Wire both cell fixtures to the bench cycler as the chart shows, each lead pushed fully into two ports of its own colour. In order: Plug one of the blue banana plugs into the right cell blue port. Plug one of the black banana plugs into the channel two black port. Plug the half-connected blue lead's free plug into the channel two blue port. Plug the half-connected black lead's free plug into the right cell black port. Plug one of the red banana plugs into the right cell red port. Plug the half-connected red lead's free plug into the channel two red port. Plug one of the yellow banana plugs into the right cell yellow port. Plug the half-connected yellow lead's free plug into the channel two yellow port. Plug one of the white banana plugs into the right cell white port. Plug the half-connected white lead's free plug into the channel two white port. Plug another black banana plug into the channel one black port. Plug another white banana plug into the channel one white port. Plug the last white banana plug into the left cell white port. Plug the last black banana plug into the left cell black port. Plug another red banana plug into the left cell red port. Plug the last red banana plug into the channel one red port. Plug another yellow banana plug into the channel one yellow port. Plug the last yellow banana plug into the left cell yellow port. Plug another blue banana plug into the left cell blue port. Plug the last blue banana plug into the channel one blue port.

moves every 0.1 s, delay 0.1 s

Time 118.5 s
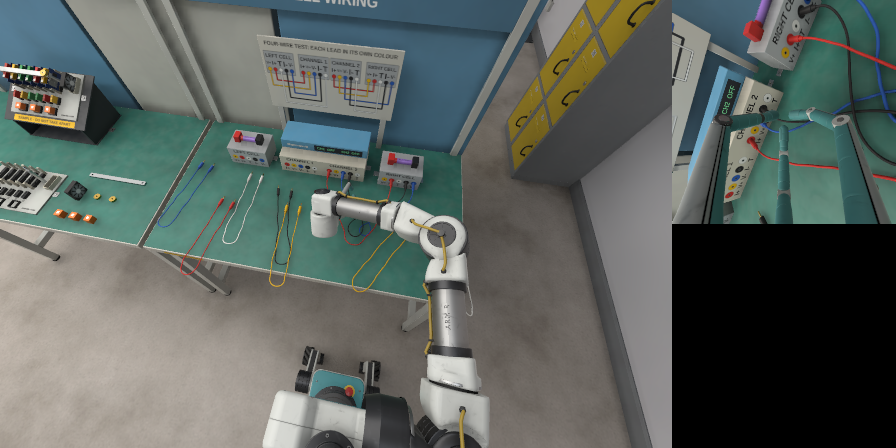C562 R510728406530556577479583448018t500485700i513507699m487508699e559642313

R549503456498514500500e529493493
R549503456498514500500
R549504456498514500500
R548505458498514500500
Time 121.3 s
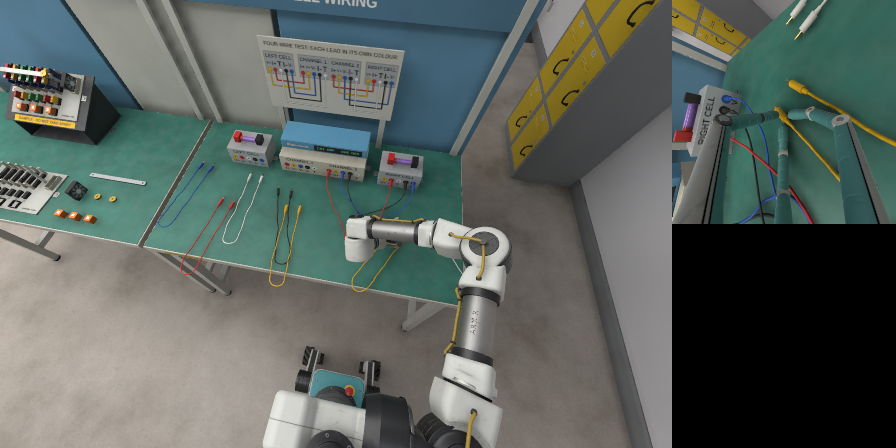C562 R556743377557559557459581458017t500485700i514506699m487506699e581647309

Rt500503500i498501501m502501501
Rt500505500i496500501m504500501
Ri495499500
Rt500503499i495499499m504499499
Rt500503499i496499499m504499499
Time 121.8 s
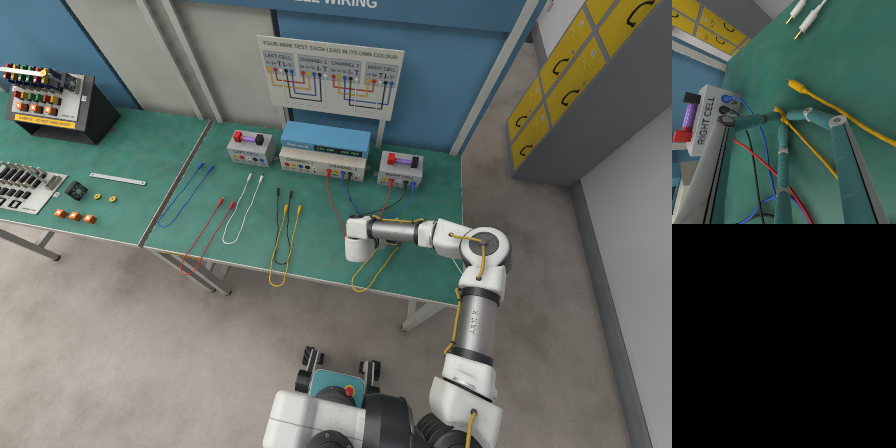C562 R556743377557559557459581458011t500489700i511505700m490505699e581647309

R499500499t500500501i499501500m501501500
Rt500500501
Rm501502500
Ri499502501
Rm501503501
Rt500500499
Ri499503500
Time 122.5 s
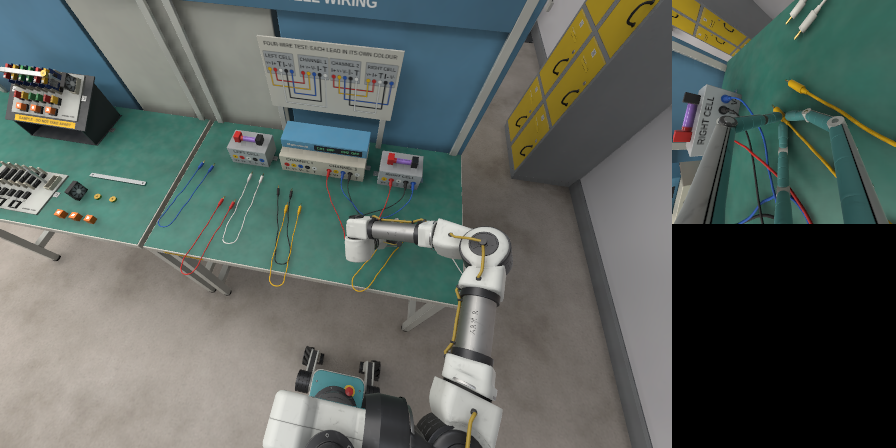C562 R556743377557559557459581458007t500490700i509504700m491504700e581647309

R499499499
R499497499m502504500
R499496499i498503500
R499493499
R499489499
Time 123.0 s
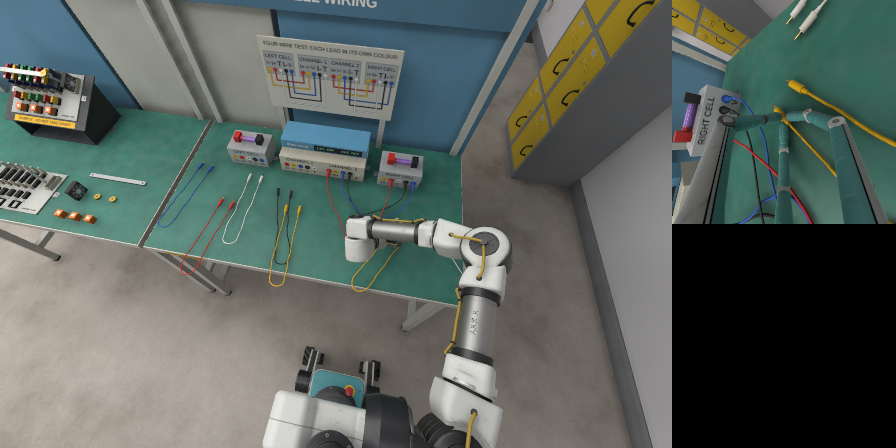C562 R556743377557559557459581458008t500490699i509506700m491506700e581646309

R499483500i498500499
R499480500m502500499
R499484500m502499499
R499491499i498498499m502498499
